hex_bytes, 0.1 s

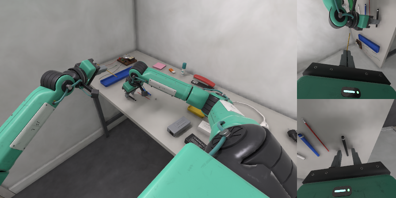R -108 549 669, -30 91 29, -69 0 -72, 32. L -191 322 560, 41 26 87, -61 79 5, 1. Camera 572, 0 66 75, 100 0 0

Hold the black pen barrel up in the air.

80D80081E800800800B4B800800800800800800FFF
